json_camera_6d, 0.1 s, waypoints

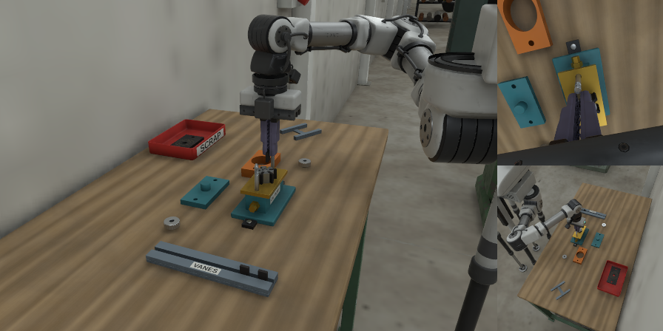R 44 -34 814, 2 90 43, 92 15 -35, 4. Base. Camera 1316, -2 -90 -43
{"arm": {"position": [0.044, -0.034, 0.814], "rotation": [0.381, -0.401, 0.833, 0.924, 0.149, -0.351], "gripper": 0.004}, "base": [0.000, 0.000, 0.000]}

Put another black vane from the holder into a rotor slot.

{"arm": {"position": [0.044, -0.030, 0.815], "rotation": [0.377, -0.403, 0.834, 0.926, 0.149, -0.347], "gripper": 0.000}, "base": [0.000, 0.000, 0.000]}
